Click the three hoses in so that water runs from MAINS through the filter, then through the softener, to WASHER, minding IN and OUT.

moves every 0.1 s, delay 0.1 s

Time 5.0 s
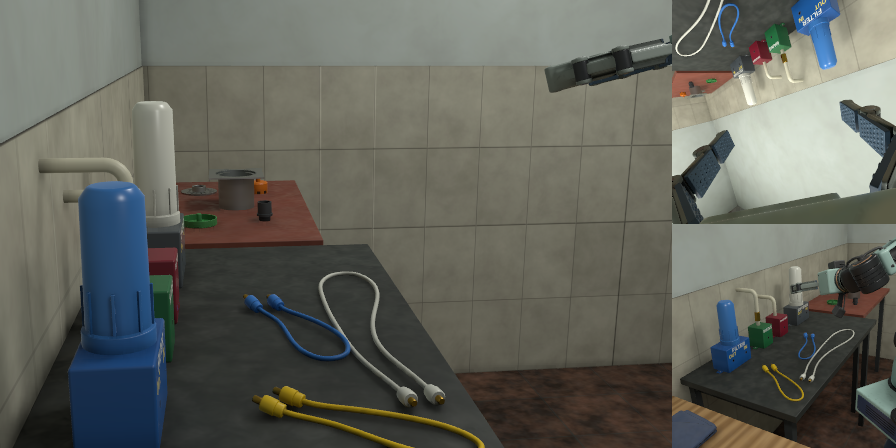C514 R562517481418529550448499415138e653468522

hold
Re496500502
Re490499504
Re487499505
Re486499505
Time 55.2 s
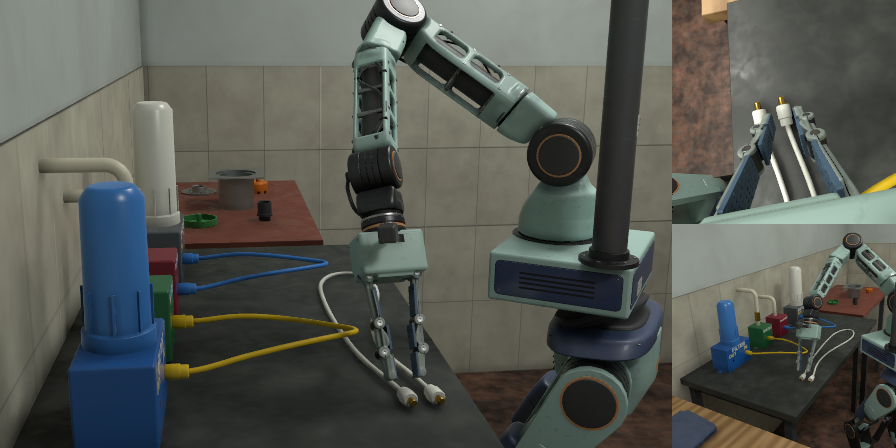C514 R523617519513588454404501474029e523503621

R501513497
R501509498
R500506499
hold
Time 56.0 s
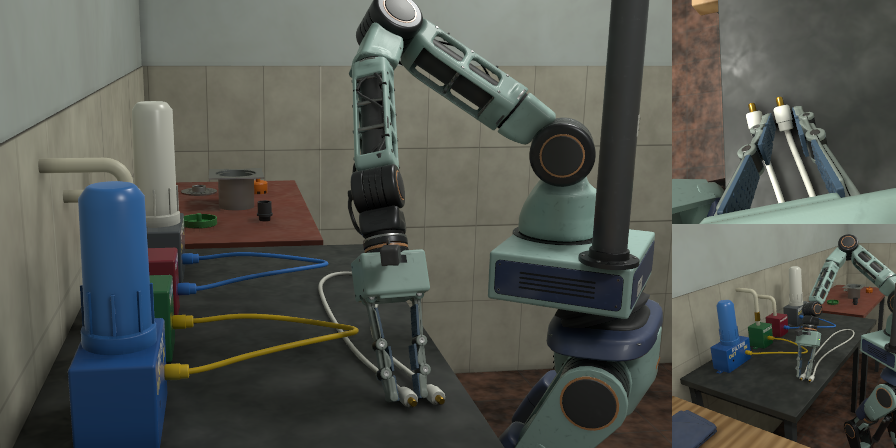C514 R523623518513588455403500474022e521504615

hold
hold
hold
hold
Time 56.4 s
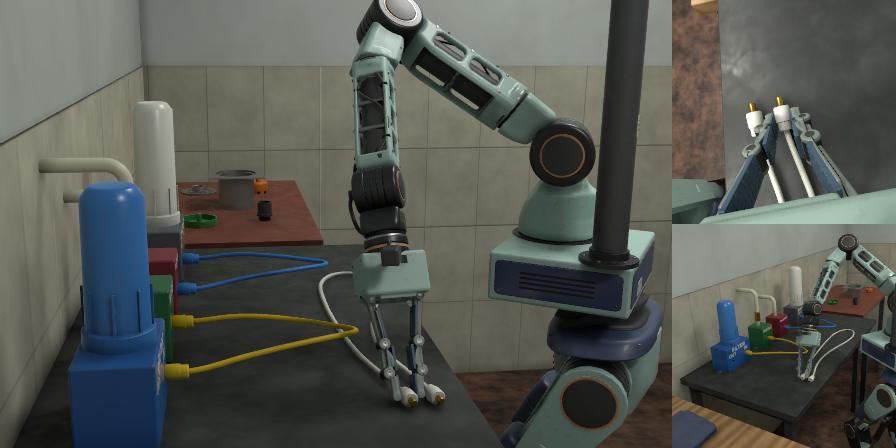C514 R523623518512588455403500474019e521504615

hold
R499497502
R497492505
R493485513
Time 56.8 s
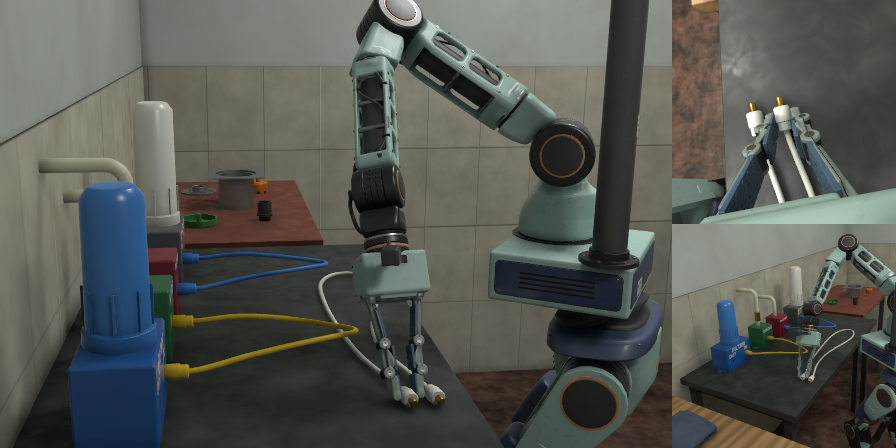C514 R523623519513588455403500474019e522503617

R489479522
R483472532501500500500
R479469539502500500500
R477468545
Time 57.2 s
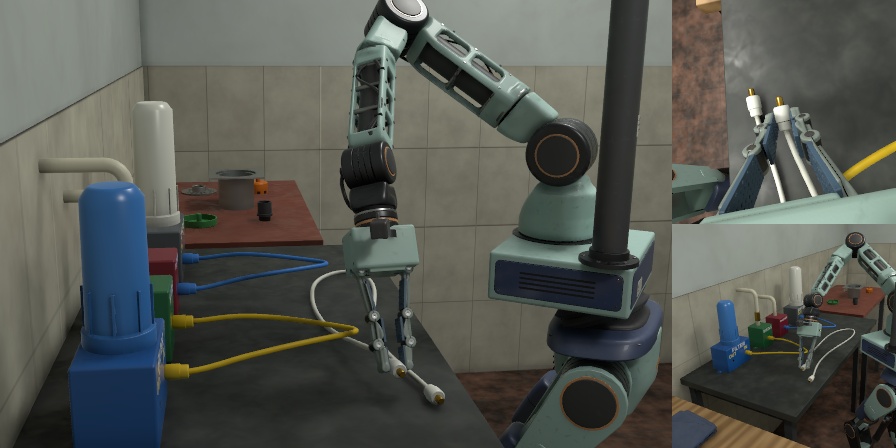C514 R518614527512589455403500474019e526502629

R475469548501501500500e526502548
R475471550501502500500e527503543
R475474551e527503538
R475477552501502500500e525505533
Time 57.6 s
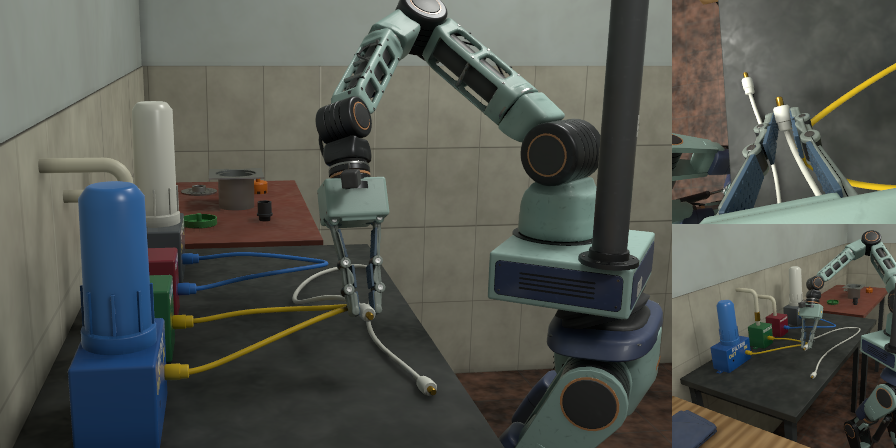C514 R508601547511589456403500475019e537502649

R474480553501503500500e524505529
R473480555501503500500e524505525
R475481553501504500500e521505521
R474482554501505500500
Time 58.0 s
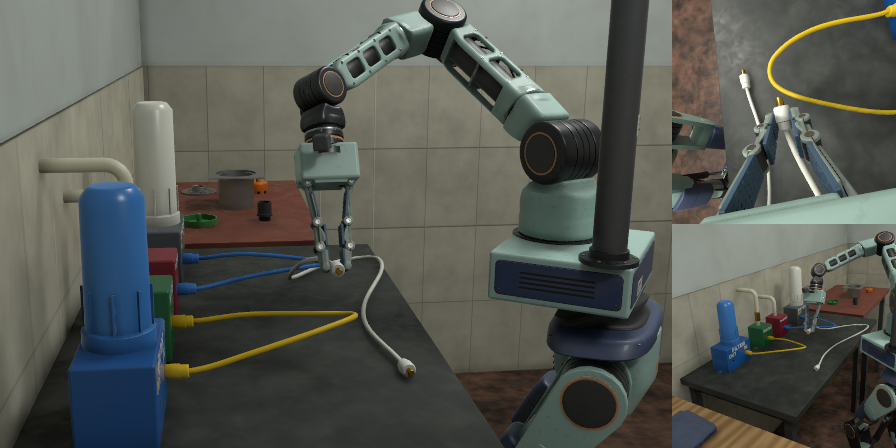C514 R498591570510589456402500479019e548504662

R474485554501505500500
R474487555501506500500
R474488554501507500500
R474489556501508500500
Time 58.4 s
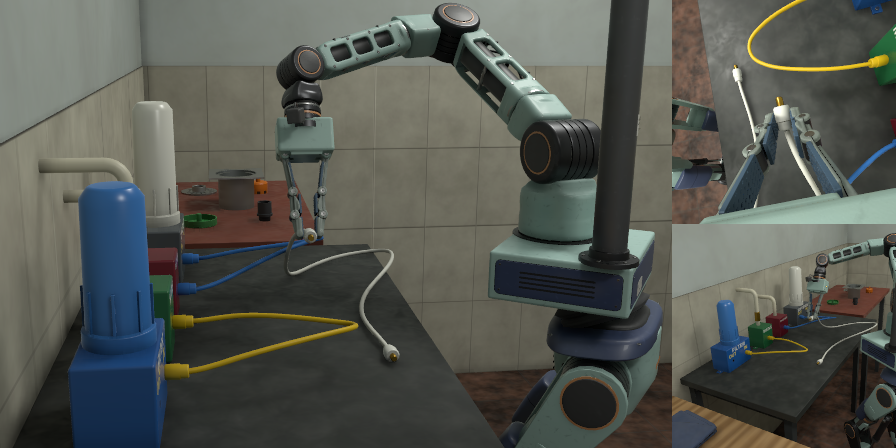C514 R485584596506589456401500488019e557507671

R474490556501509500500
R474492556502510500500e504507506
R473495556502511500500
R472499554501513500500
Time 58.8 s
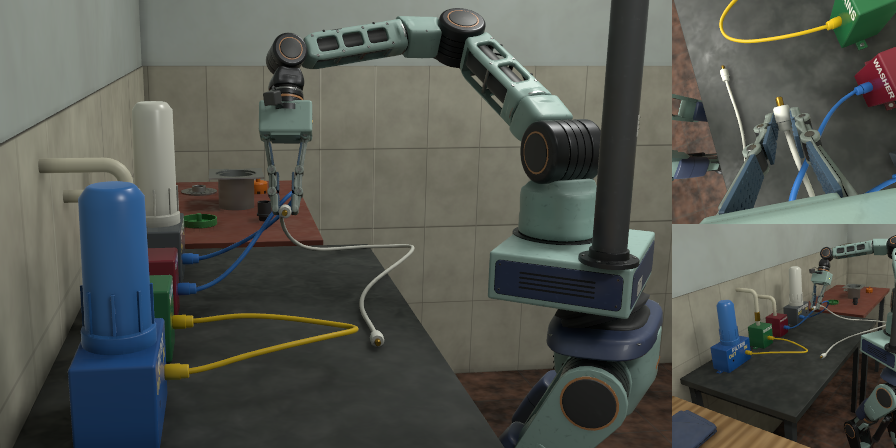C514 R474580621500590456400501501019e559511674

R472501554501516501500
R472504555502518501500
R472506554502519500500
R471510553502522500500e493511503
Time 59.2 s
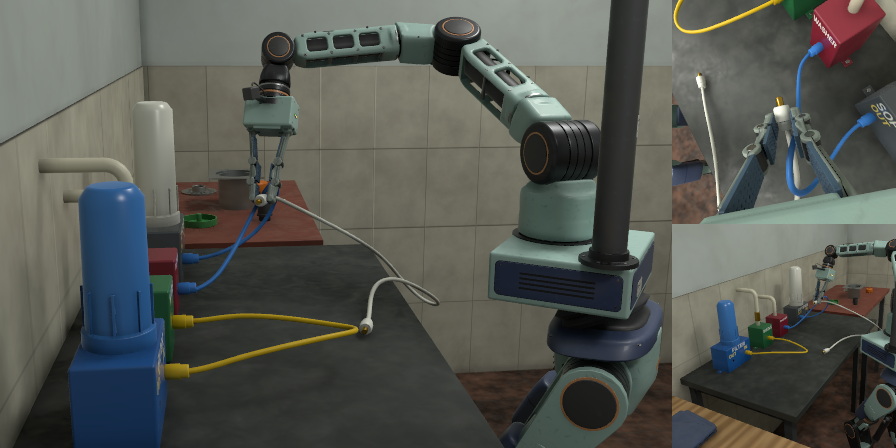C514 R462581644490590457403501525019e556515675

R472514550502525500500
R472519545502527500500
R472524539501529500500
R475528530501530500500
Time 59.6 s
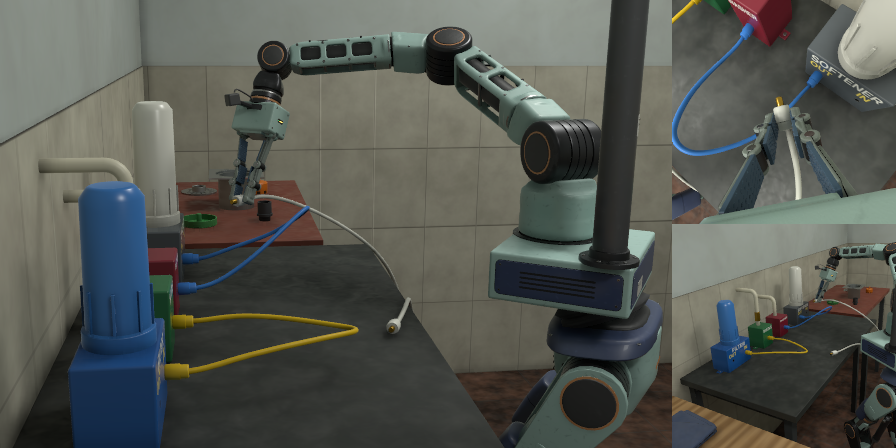C514 R450588665476590465419502559019e553519676

R478531524502531499500
R480534516502531498500
R481535510502530498500e489499492
R484533506502527499500
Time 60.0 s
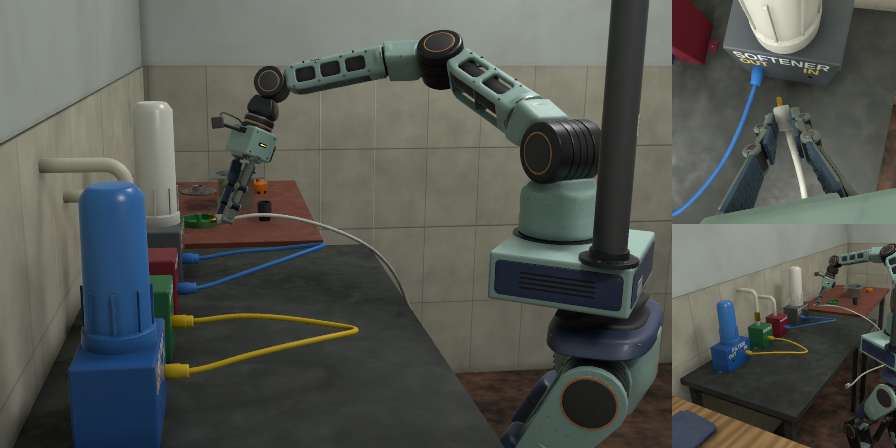C514 R441602675466592480454502589019e549520674

R487530503501524500500
R491521501501517500500
R495513500501511500500
R498506500
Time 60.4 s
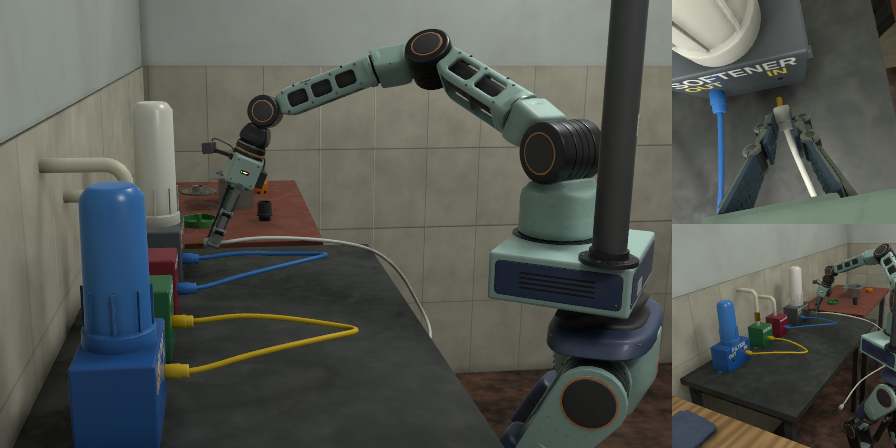C514 R436612677462592493482500598019e545519670

hold
R500500500499500500500
hold
R500500499
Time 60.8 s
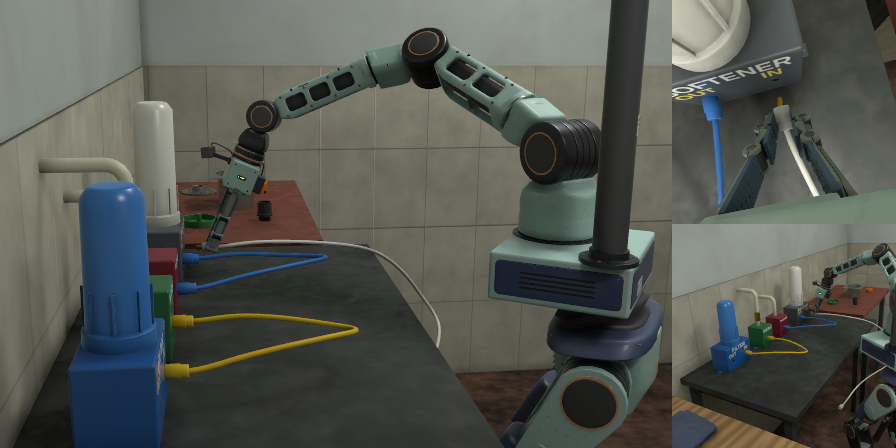C514 R436614677462592495487500599019e544519670

hold
hold
hold
hold
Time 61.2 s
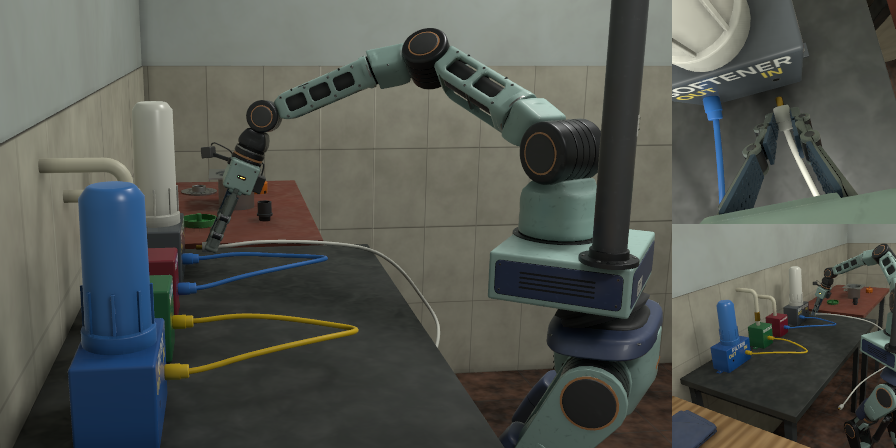C514 R436614677462592494486501599019e544519670

hold
hold
hold
hold
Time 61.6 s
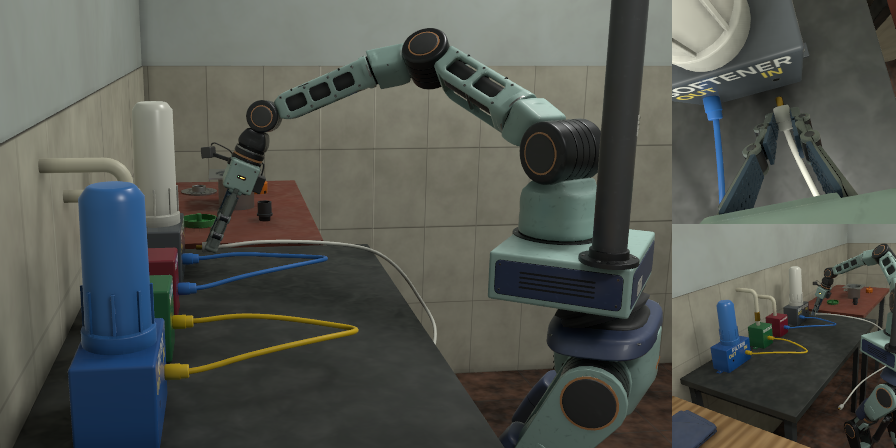C514 R436614677462592494486501599019e544519670

hold
hold
hold
hold
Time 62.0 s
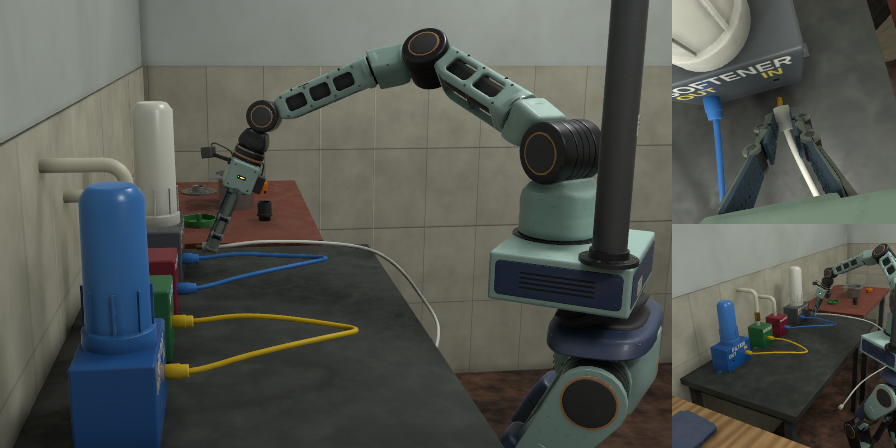C514 R436614677462592494486501599019e544519670

hold
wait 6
R496499500
R492498500
R489498499
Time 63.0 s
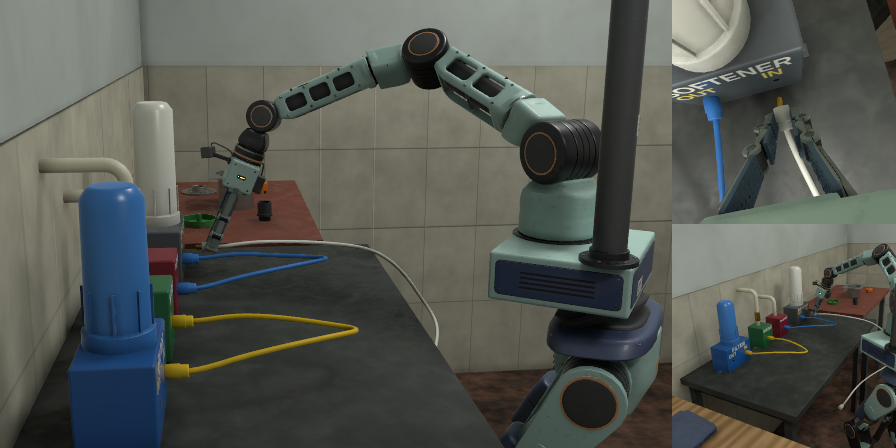C514 R435614677462592494486501599019e544519670

R489497499
R491499499
R494501500
R495502500
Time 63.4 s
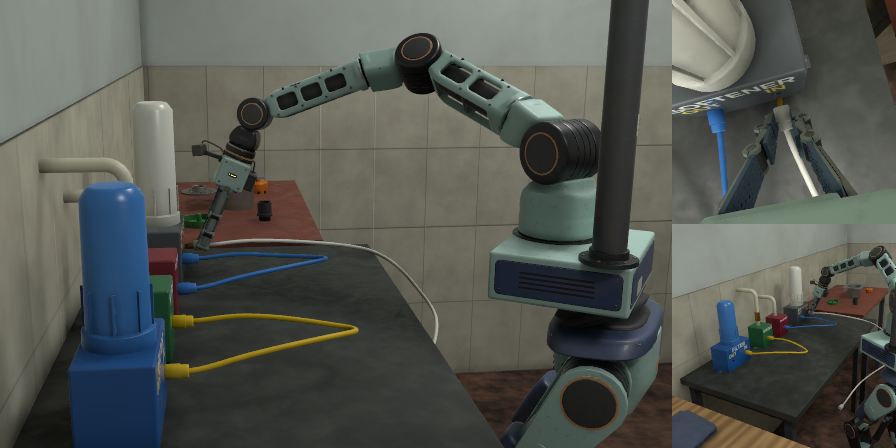C514 R431613677462592494486501599019e540522668

R496502500
R495501499
R494500499
R492499498
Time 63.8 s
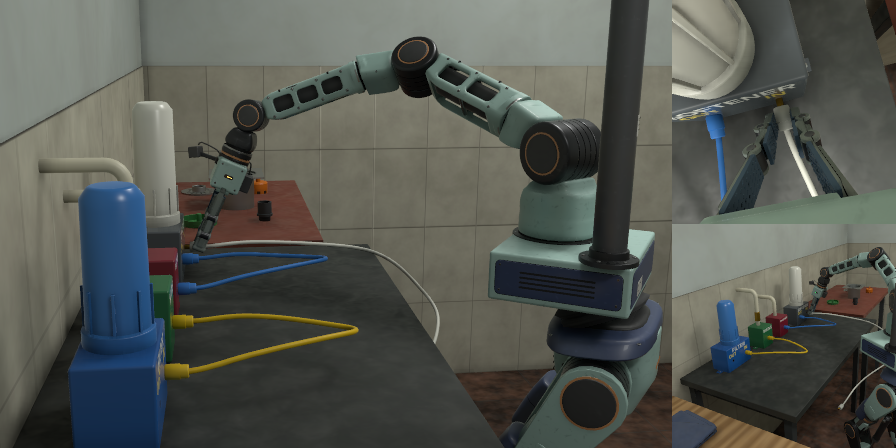C514 R429614677462592494487501599019e538524667

R491499498500500502500
hold
hold
hold
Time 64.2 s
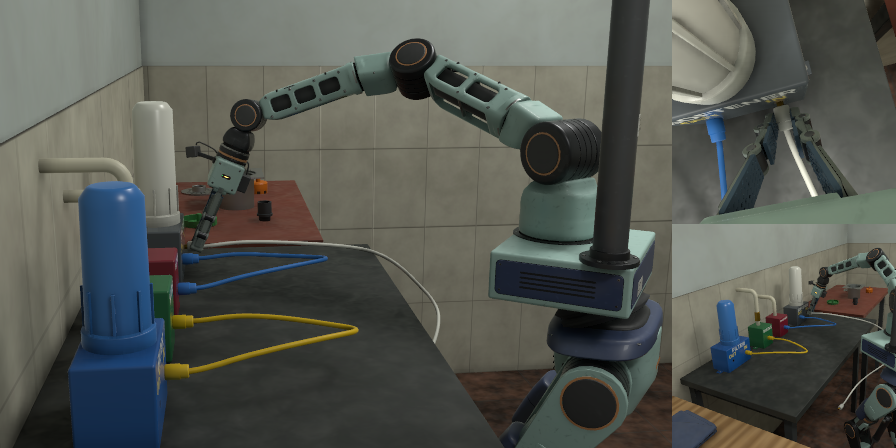C514 R428614677462592494487500599019e538524667

hold
R490498498500500502500
R484497497500500503500
R479496496500501505500
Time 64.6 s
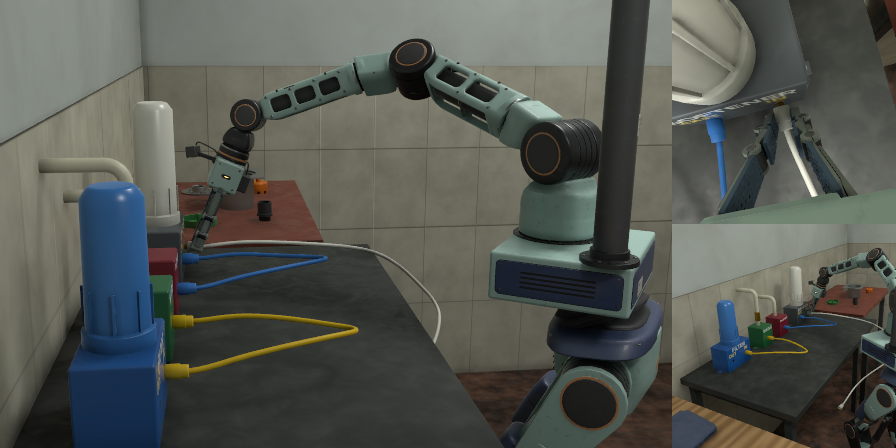C514 R428614677462592494486500599019e537524666

R474496496499501506500
R474496496
hold
R482496497
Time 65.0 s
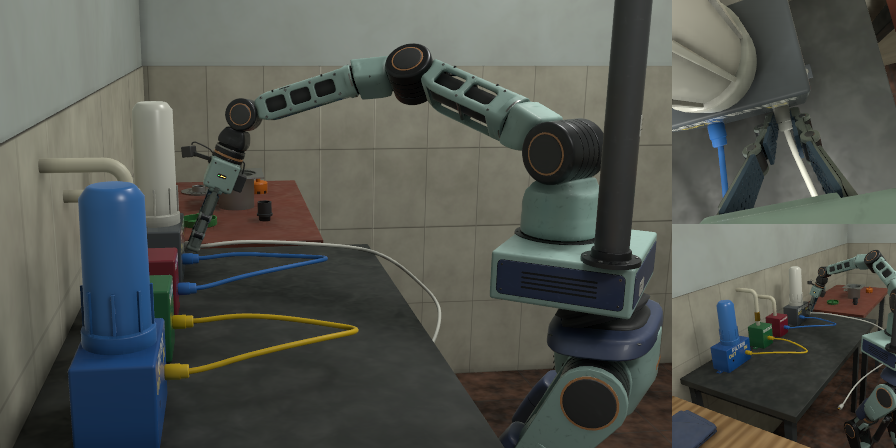C514 R426614676463593494487501599019e535527665

R487497498501500505500
R495499499501500502500
R502500499501500501500
R503501499501500500500
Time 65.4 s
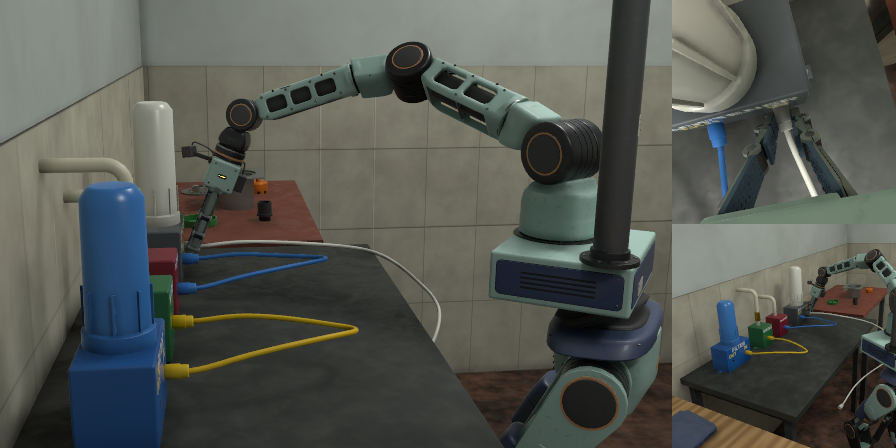C514 R426614676463593494487501599019e536525665

hold
hold
hold
hold
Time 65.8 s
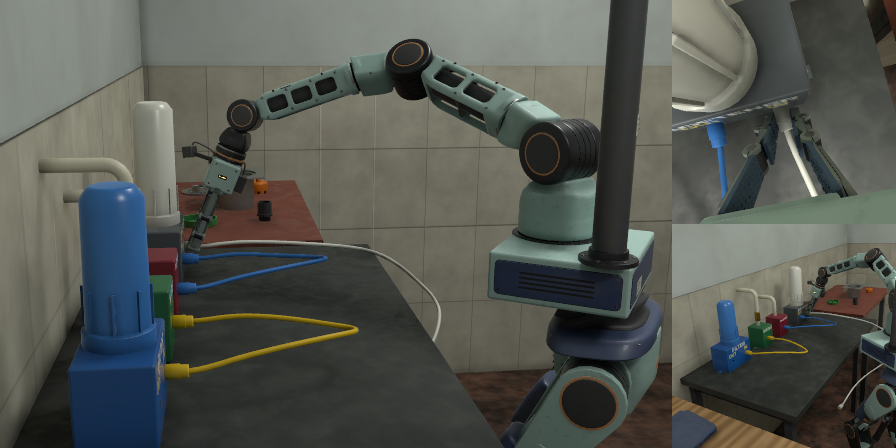C514 R426614676462592495487500599019e536524666

R502501499500500499510
R501501499500500499505
R500500499500500500514
R500498501
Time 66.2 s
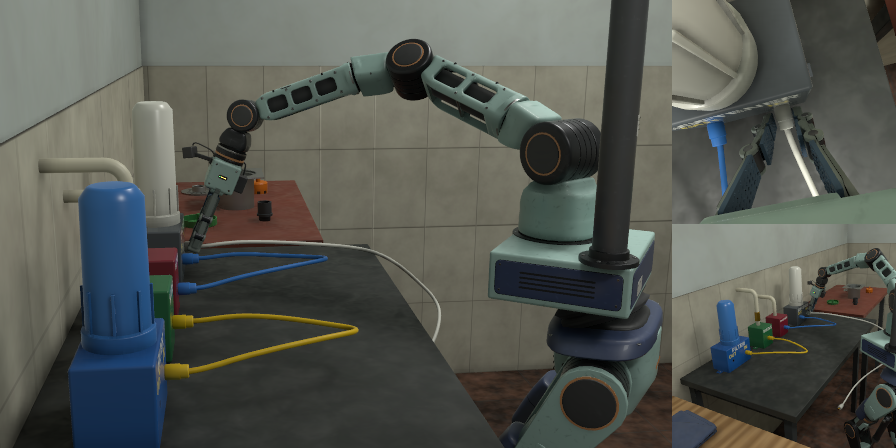C514 R427614676463593495487500599030e536524665

R502494501
R506487501
R511481501e512488505
R522476502500498499500
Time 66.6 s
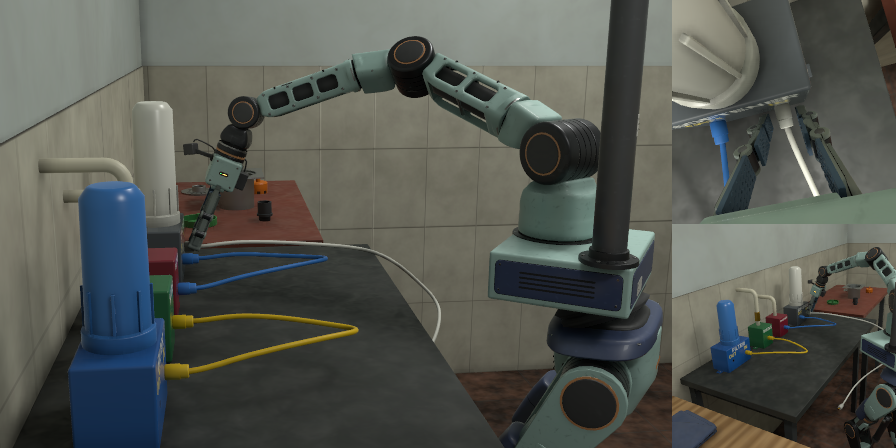C514 R428611676462593495487500599036e537522666

R532473503500496499503
R545475503501494499500
R554480502502491498506
R559486500502487497500
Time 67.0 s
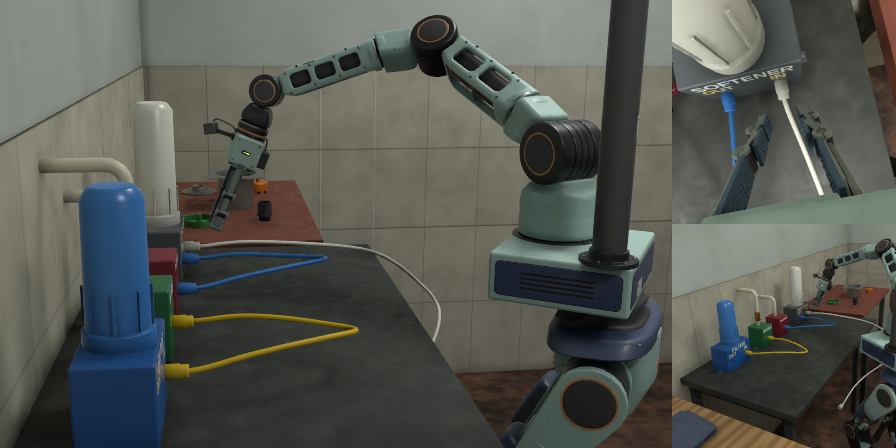C514 R444600677464593495481498598041e555507670

R564490500502485496503
R565492500502484496500e550482507
R565492499502484496500e551485505
R564494499502484497503e551487501
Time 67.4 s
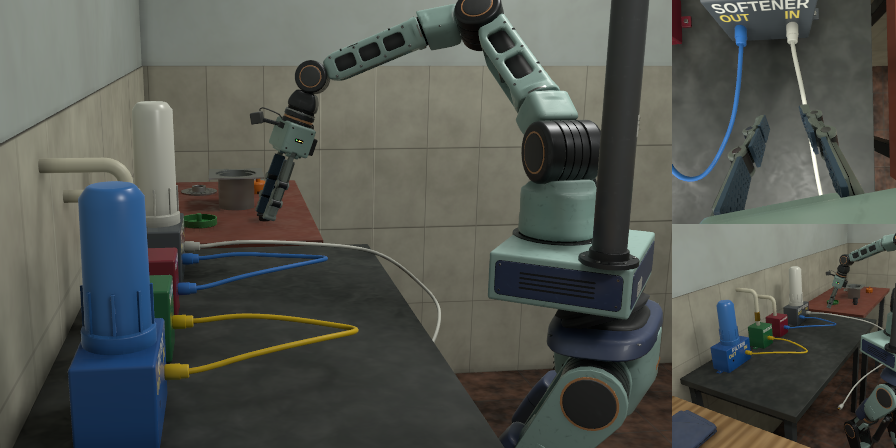C514 R471595677469595491459495591046e578498672

R563498499503483497504e549489498
R563505499503482498500e550493498
R561511499503483499500e549497498
R561520499504482500500
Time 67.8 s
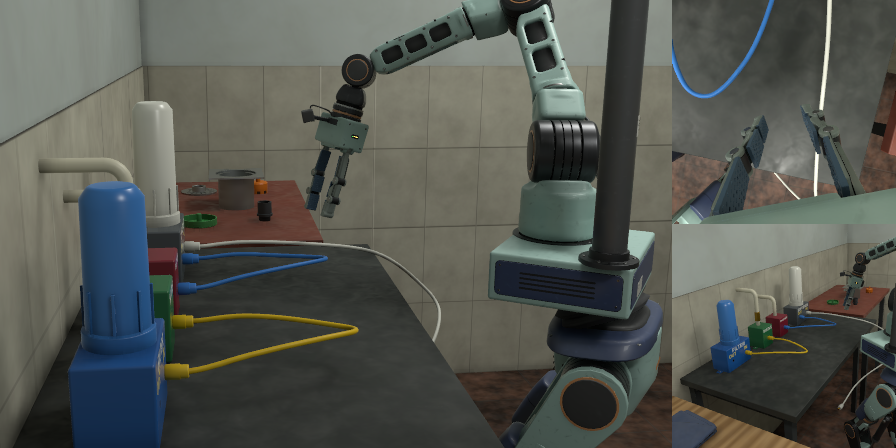C514 R498595677474596489439492579050e599494670

R560526499505482501500
R559528499506482501500
R557528498506482501500
R554530497505483501500e542512494
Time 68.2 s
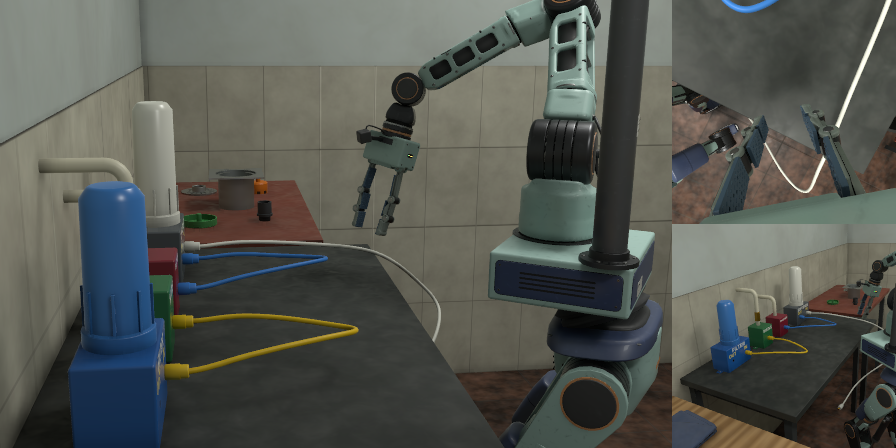C514 R521604676474596490422485561050e615495668

R551533496505483501500e539515495
R542538492505485502500e528514498
R532545486505486502500e516514504
R520551482504488503500
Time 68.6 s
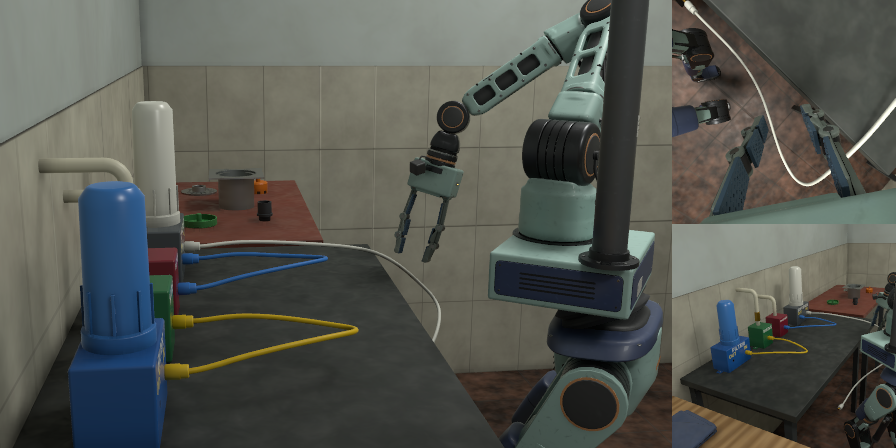C514 R543619673473596491410479539050e631501666

R512555479504489504500e487517521
R507554477503491504500e484525526
R504550476502492503500e496543528
R501545477502493502500e510560525
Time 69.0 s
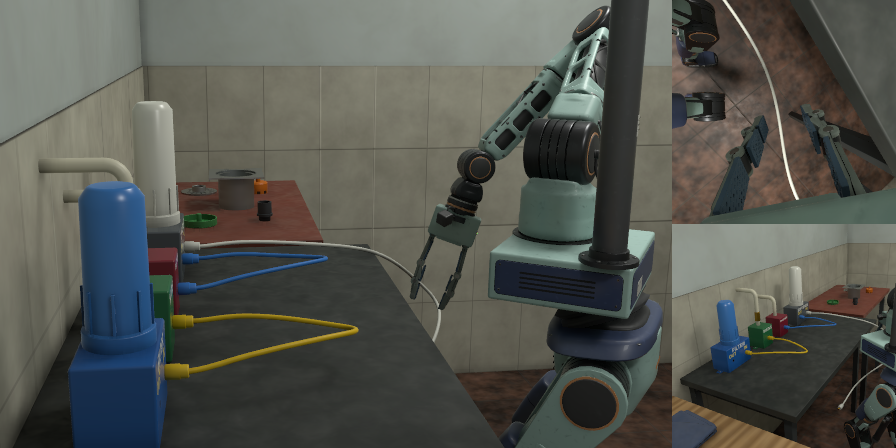C514 R549642664469595491407471522050e629510674

R497544477502495502500e515570521
R494540479502497501500e511568515
R492539478501497501500e507567510
R493535480501497501500
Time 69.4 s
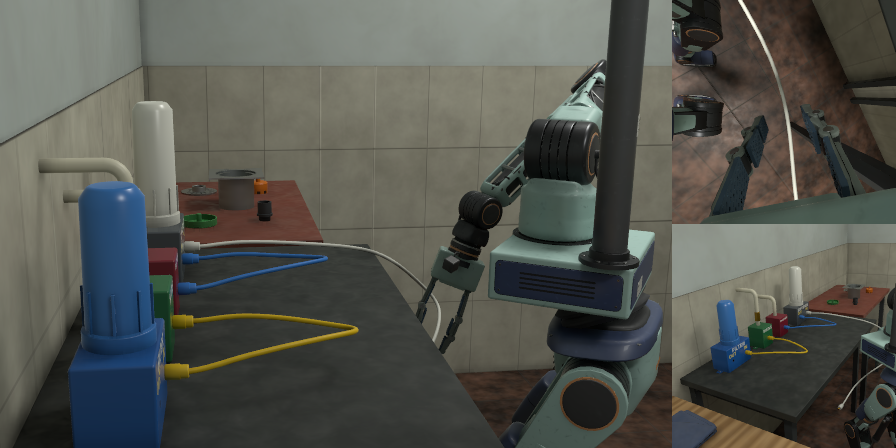C514 R548661654466594490406468514050e634538683

R495530483500498501500
R496521487
R497513492500499500500
R499506496
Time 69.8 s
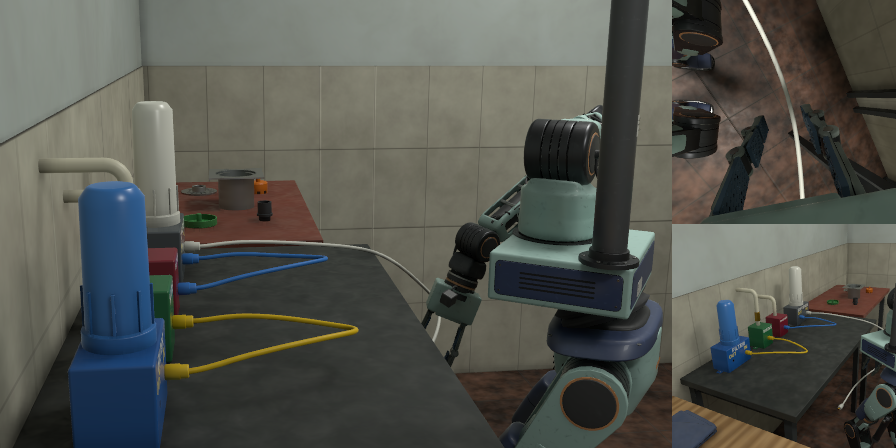C514 R545674646465593489406466511050e635558685

R500502499
hold
hold
R495506498501500502496
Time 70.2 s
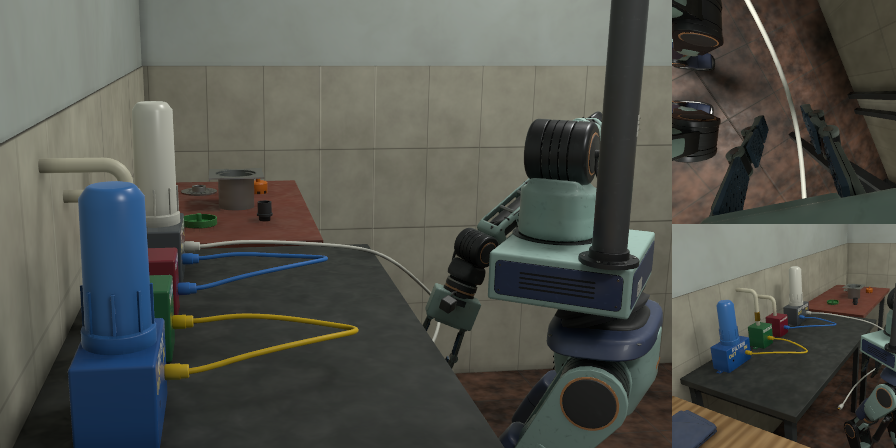C514 R545676645466593489406467511050e634561685

R491514495501501504491
R488521492501502505500
R486524491501501505494
R486524492501501504500
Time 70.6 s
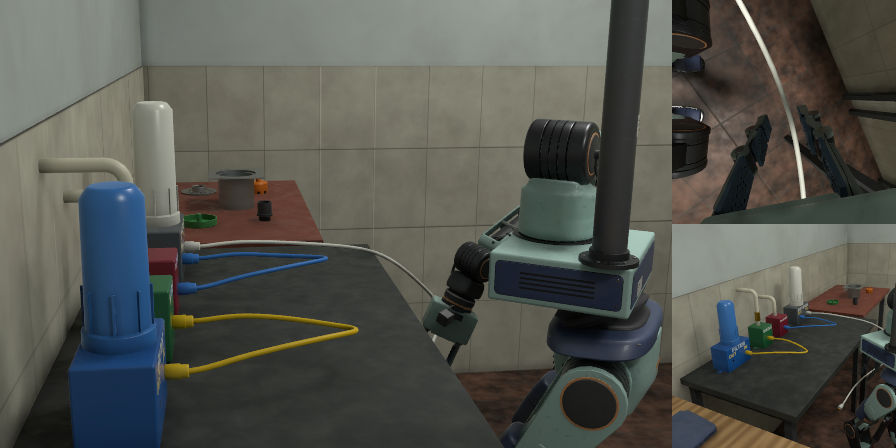C514 R541682643460591491409461511039e636570682

R488522495
R491517498e498522494
R494512499500500501500e499514495
R497506499
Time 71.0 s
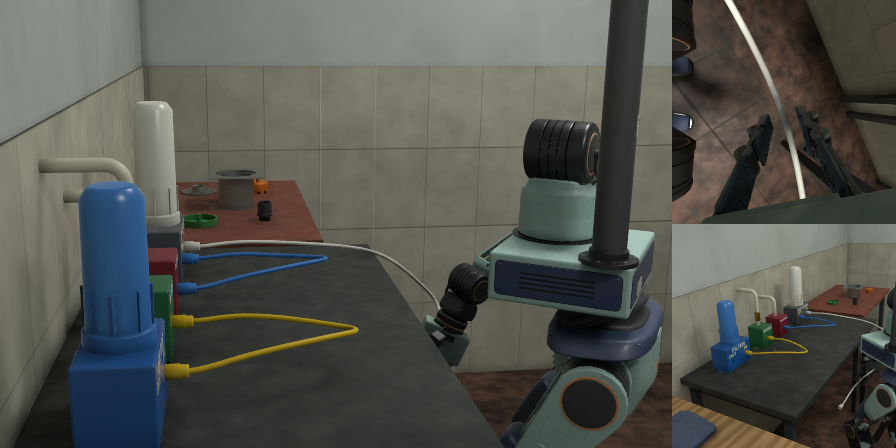C514 R536691641458590492410459512036e635583679

R499502500500500500497
hold
R500500500500500500467
hold
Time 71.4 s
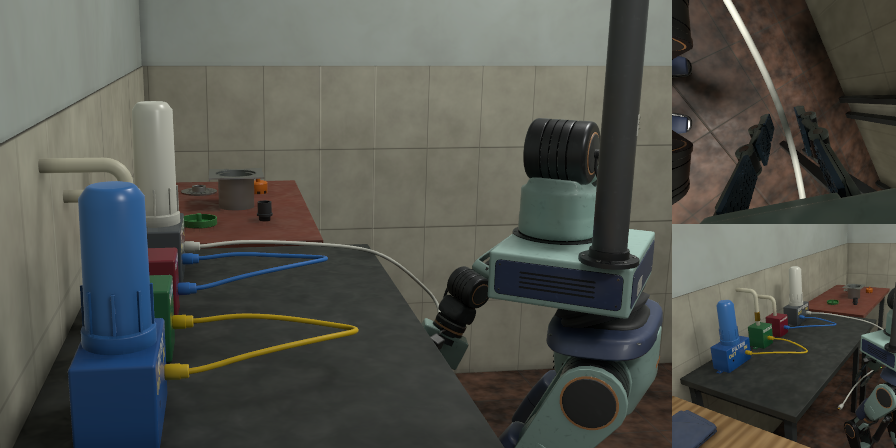C514 R535692641457590492410458512027e635585679

hold
hold
hold
hold
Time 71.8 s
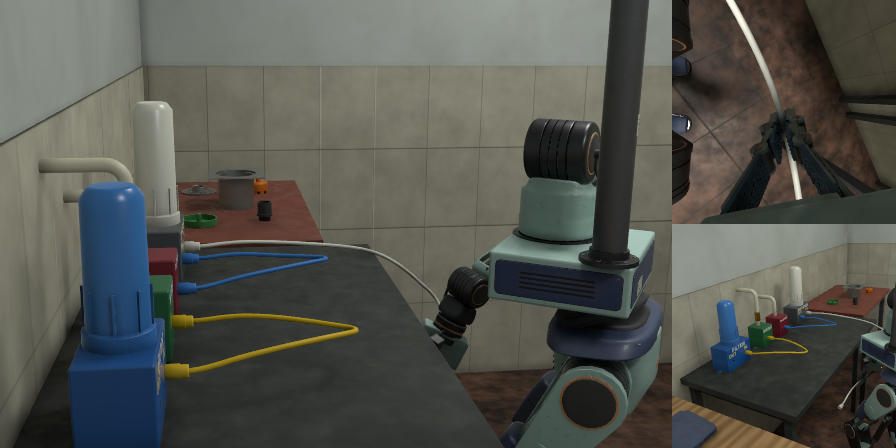C514 R535692641457590492410458512006e635585679

hold
hold
hold
hold
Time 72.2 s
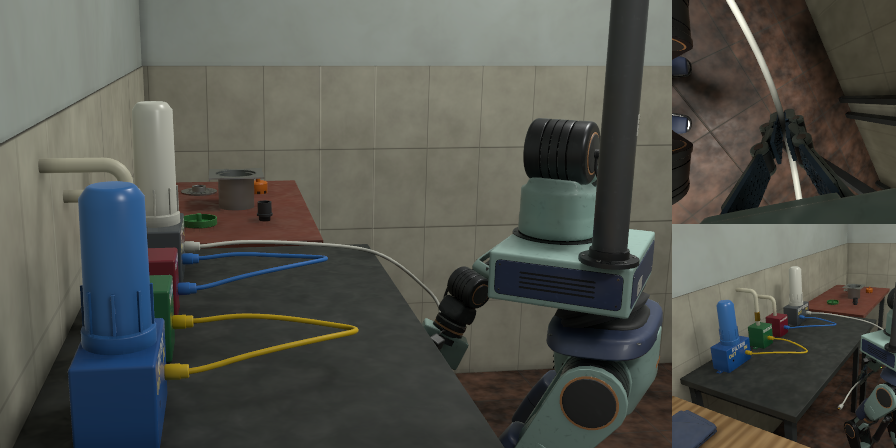C514 R535692641457590492410458512006e635585679

hold
R503498503500499499500
R506495507500498497500
R511490513499497494500
R515486518498496492500
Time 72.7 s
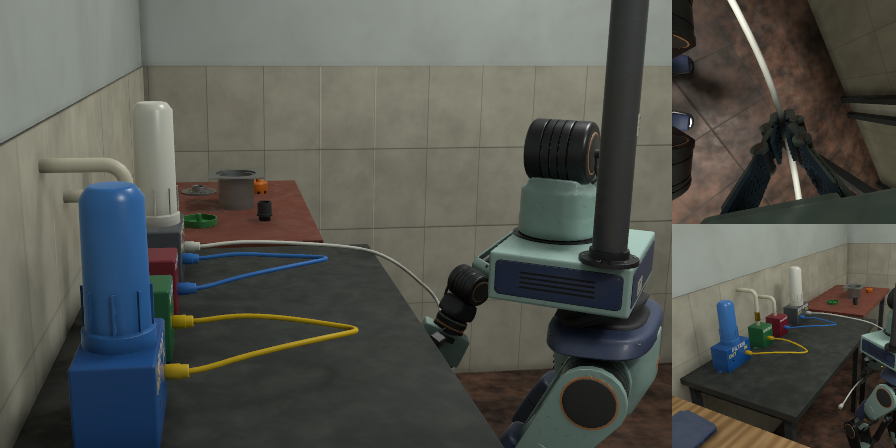C514 R537691642459591491409460510006e634582681

R518480523497495490500
R519475526496494489500
R515469527496495489500e454419514
R511466527497496490500e451423503
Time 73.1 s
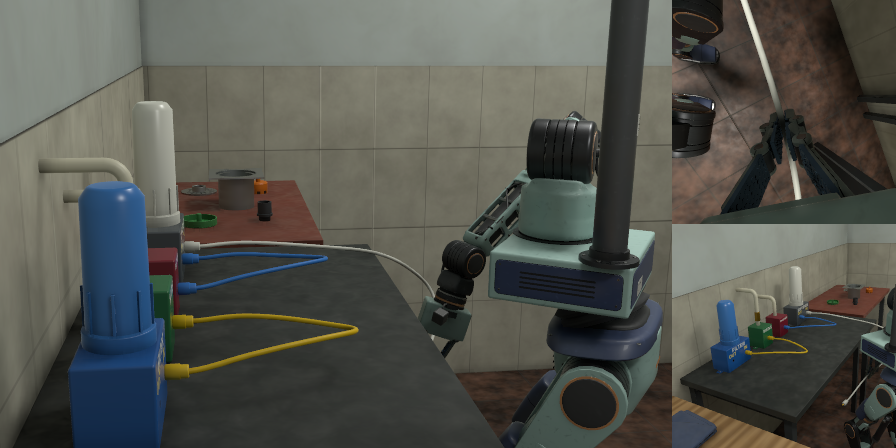C514 R545681653474595484403475505006e617548691

R508463528497497490500e466436495
R505460529497498490500e492456491
R505458526496499491500e505468490
R504453524495499491500e509472489
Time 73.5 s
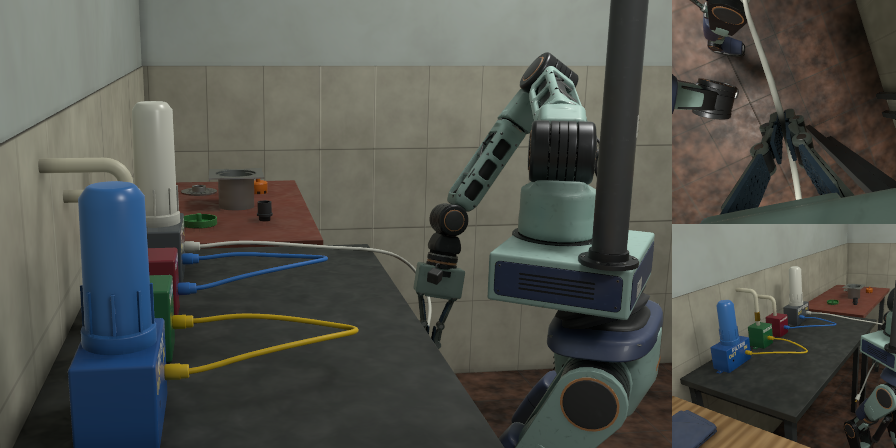C514 R548667664487597480401488502006e609529689

R502447522495499492500e511474487
R499442517494499494500e513477487
R497439513494500495500e512478487
R495438508494500497500
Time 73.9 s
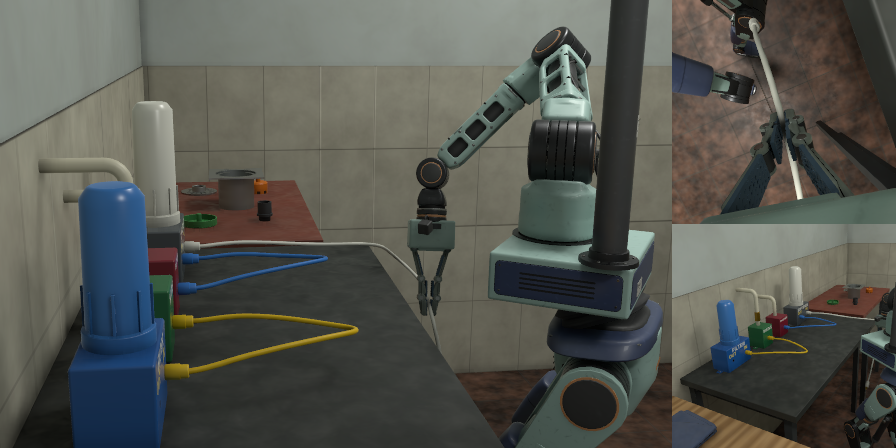C514 R549645673498596474400498500006e613517683

R493437505495500498500
R492437504495501499500
R492438504494501498500e504483487
R492437504494501498500e502485489
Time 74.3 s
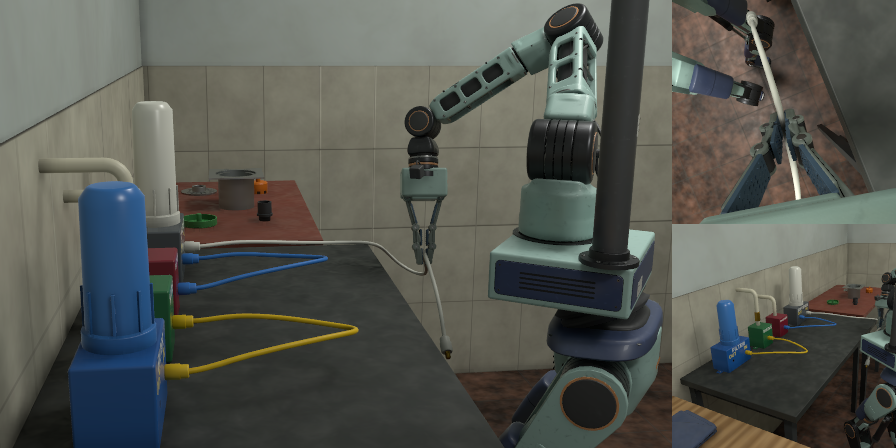C514 R545614676501594466400501501006e617504675

R491438503494501499500
R486445497495501499500
R480450491496502499500
R471460482497503499500
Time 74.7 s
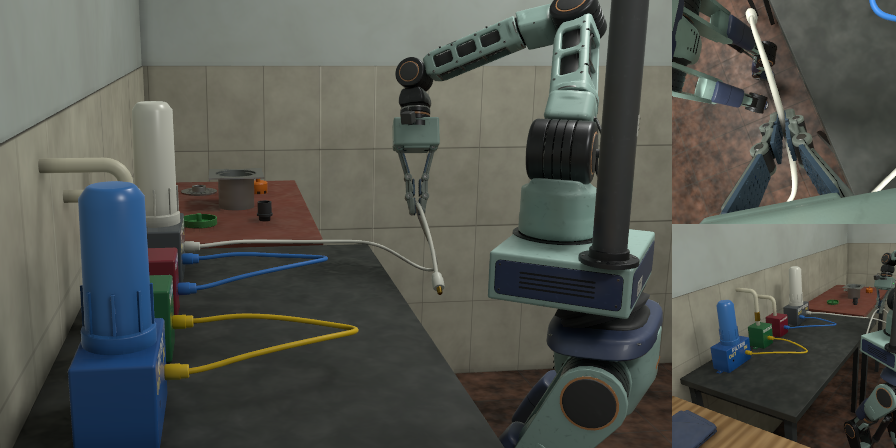C514 R539589676501592460400502502006e614497670

R463469475497503500500
R456475469498503501500
R454479466499504501500
R452480463499504502500
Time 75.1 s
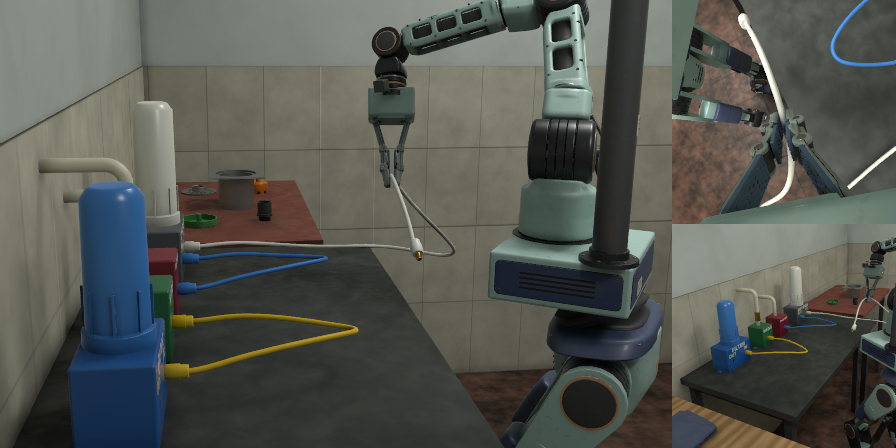C514 R525577667500590457400503505006e606493669

R451480463498504502500e470496498
R453481462498504502500e470497497
R457483461499504502500e471495493
R463485456500504501500e475492489
